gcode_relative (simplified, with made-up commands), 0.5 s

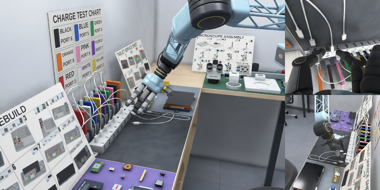R 752 -122 60, 55 19 -82, 9 95 29, 32, tips 0 -35 176, 30 122 159, 0 21 178, -30 125 157. Base. Camera 640 1054 574, 7 -93 -36, -100 -8 1

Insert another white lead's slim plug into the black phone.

G91 G1 X-0.2 Y-0.5 Z-0.1 A0.5 B0.3 C0.8 S19.9
M100 (thumb) 0.0 4.9 0.1
M100 (index) 0.0 0.6 0.2
M100 (middle) 0.0 0.4 -0.2
M100 (ring) 0.0 0.6 0.5
